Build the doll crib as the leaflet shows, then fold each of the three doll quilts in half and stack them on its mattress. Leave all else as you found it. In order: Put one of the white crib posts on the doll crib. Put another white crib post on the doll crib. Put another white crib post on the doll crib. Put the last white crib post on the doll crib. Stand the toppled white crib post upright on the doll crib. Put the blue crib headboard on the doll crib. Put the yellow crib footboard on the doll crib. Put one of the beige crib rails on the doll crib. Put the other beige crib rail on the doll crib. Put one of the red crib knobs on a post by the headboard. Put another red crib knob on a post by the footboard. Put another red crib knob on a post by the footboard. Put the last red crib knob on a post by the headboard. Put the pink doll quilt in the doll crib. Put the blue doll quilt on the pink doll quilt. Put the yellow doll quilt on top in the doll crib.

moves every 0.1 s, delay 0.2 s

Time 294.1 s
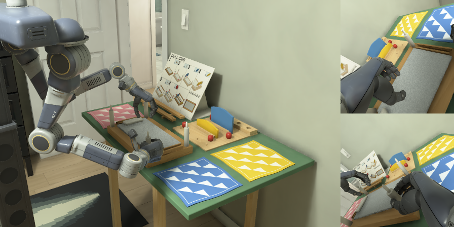C523 R477667568472525592595497530017t516533624i520565625m504564626r488561621l473561609e394636520 L470659619500600500400500496041t515481624i521425625m504426625r488425622l472423609e375637604

R499503499
R500503500
R499504500
R499499500
hold
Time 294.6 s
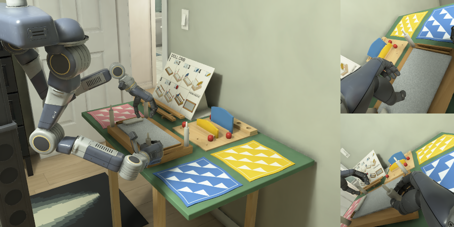C523 R477669568472525593595497530017t517533624i520565625m504564626r488561621l473561609e394636520 L470659619500600500400500496041t515481624i521425625m504426625r488425622l472423609e375637604

hold
hold
R499500499t498511497i501493498
hold
Rt498510497
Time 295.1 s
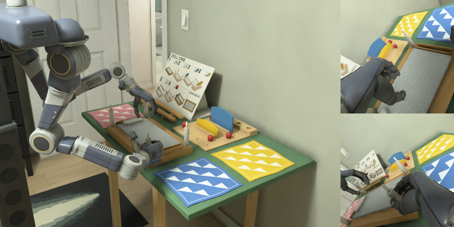C523 R477669568472526592595497530017t517533624i520565625m504564626r488561621l473561609e394636520 L470659619500600500400500496041t515481624i521425625m504426625r488425622l472423609e375637604

Rt499505498i500497499m500498499
Rt500500499i499500500m500501500
Rt500499500i499502500m500502500r500502500l500502500
Rt500498500i499503500m500503500r500504500l500504500
Rt500496500i500504500m500504500r500505500l500505500
Rt499490501i500508500m500508500r500511500l500512500
Rt499488501i501508500m500509500r500512500l500513500
Rl500510500
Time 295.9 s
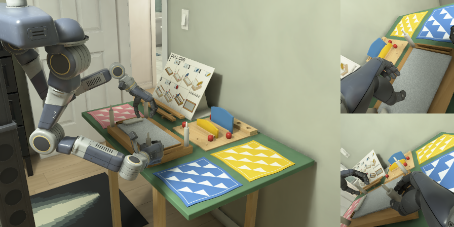C523 R477669568472526592595497530023t517530624i520569625m504568626r488564621l473565609e394636520 L470659619500600500400500496041t515481624i521425625m504426625r488425622l472423609e375637604

Rl500505500
hold
Rt500499500r499501501
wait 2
R499499499 L499498500
R501497494 L498493502500499500500
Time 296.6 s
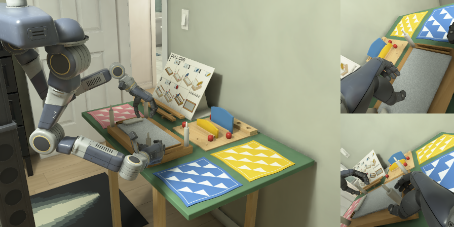C523 R477669568472525592595497530044t515518625i521576625m504577626r487577622l472579609e394636520 L470659619500600500400500496041t515481624i521425625m504426625r488425622l472423609e375637604

R503494487 L497487504500497500500
R506490479 L495479506500495500500
R508486475500500499500 L493473508500494500500
R508480477496499498500 L491473510500494500500
R508475483491498496500 L490475512500494500500
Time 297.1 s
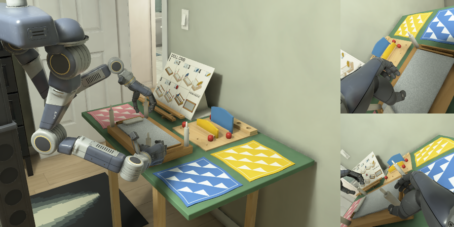C523 R479666561472526593595497530044t515518625i521577625m504577626r487577622l472579609e396637520 L469652621500600500400500490041t515481624i521425625m504426625r488425622l472423609e376636605

R508472491487498494500 L490480513500494500500
R507471497485498493500 L489484514500494500500
R507471500485497493500 L487488515500494500500
R507472502485497493500 L486491516500495500500
R507475505485497494500 L485494517500495500500
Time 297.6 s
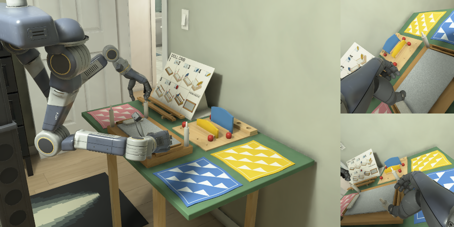C523 R484652555473547584594495534044t515518625i521577625m504577626r487577622l472579609e399638519 L464640629500600500402500479041t515481624i521425625m504426625r488425622l472423609e379635607

R507479509486497494500 L484496519500495500500
R507483513486497493500 L483498520500495500500
R506485516485498493500 L483498520500494500500
R506488521485498493500 L483498520500494500500
R507492524485498493500 L482499521500495500500
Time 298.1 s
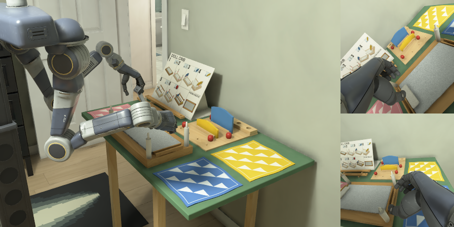C523 R489642559476572565591494541044t515518625i521577625m504577626r487577622l472579609e407640515 L456638639500600500405500469041t515481624i521425625m504426625r488425622l472423609e376635608

R507495526485497493500 L482499520500495501500
R507495528485497492500 L483498520500495501500
R507496529485498493500 L483498520500495500500
R506497529485498493500 L483498520500494500500
R506497528485498493500 L483498520500494500500
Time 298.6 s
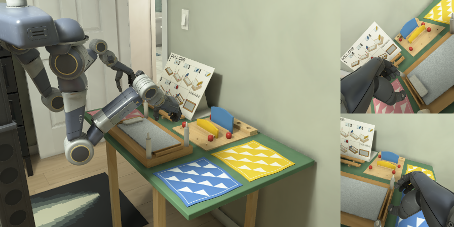C523 R493639572484591539588495547044t515518625i521577625m504577626r487577622l472579609e422642512 L446637651500600500409500459041t515481624i521425625m504426625r488425622l472423609e374636609

R506497528485498493500 L483498520501495500500
R506497527486497493500 L484498519501495500500
R506498524488497494500e534489514 L485498517500495500500
R505498519490498495500 L487499513500497500500
R503498514492499496500 L490499510500498500500
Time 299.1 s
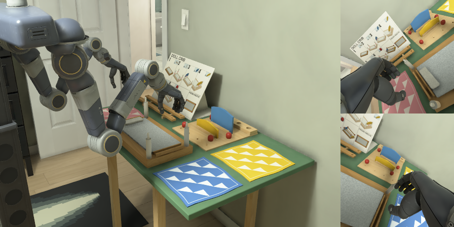C523 R498638587495599512585498552044t515518625i521577625m504577626r487577622l472579609e443639518 L438636662500600500414500450041t515481624i521425625m504426625r488425622l472423609e372636611

R501498510495499497500 L494499506500498500500
R500499505 L496499503
R500499501499500500500 L497499501500499500500
L499499500
hold
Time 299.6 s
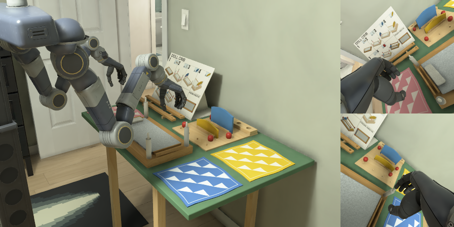C523 R500637593500600500585500553044t515518625i521577625m504577626r487577622l472579609e453635523 L434636667500600500415500447041t515481624i521425625m504426625r488425622l472423609e372636612

hold
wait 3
L499500498
hold
hold
hold
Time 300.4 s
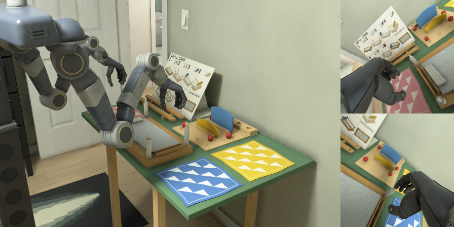C523 R500637593500600500585500553044t515518625i521577625m504577626r487577622l472579609e453635523 L434636667500600500416500446041t515481624i521425625m504426625r488425622l472423609e372636612

R499497500 L500497500
R499490500e500491500 L500490500e501490501
R500483499e499482499 L499482499e500482500
R499479499e499479499 L499479499e500479499
R499481499e499480499 L499481499e500480499
R499486499e500486499 L499486499e500486500
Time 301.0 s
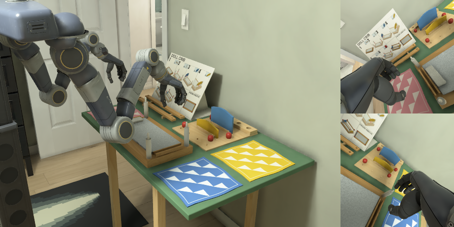C523 R500632593500600500585500553044t515518625i521577625m504577626r487577622l472579609e453631523 L434631667500600500416500446041t515481624i521425625m504426625r488425622l472423609e372632613

hold
hold
hold
hold
hold
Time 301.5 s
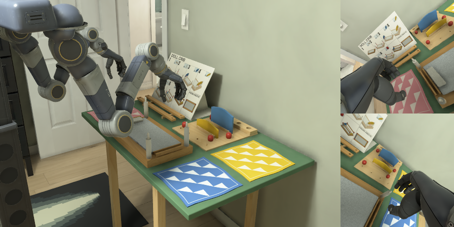C523 R500628593500600500585500553044t515518625i521577625m504577626r487577622l472579609e453625523 L434627667500600500416500446041t515481624i521425625m504426625r488425622l472423609e372626612

B501500500
B508501501
B519503502
B531505503
B540506504
B546507505
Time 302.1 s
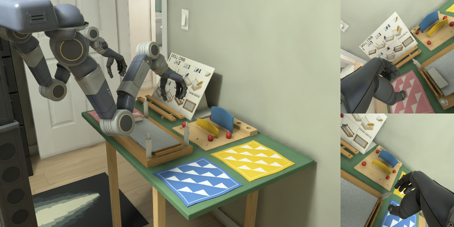C523 R501627595500600501584499554044t515518625i521577625m504577626r487577622l472579609e456625526 L435626669500600500416501446041t515481624i521425625m504426625r488425622l472423609e374626615

B548508506
B547508506
B543507505
B536505504
B527504503
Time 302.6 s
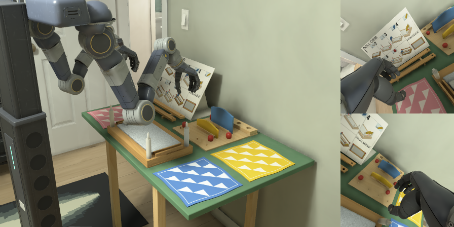C523 R517628619500600500583500555044t515518625i521577625m504577626r487577622l472579609e471625548 L449627691500600500417500444041t515481624i521425625m504426625r488425622l472423609e388626635

B516503501
hold
hold
hold
hold
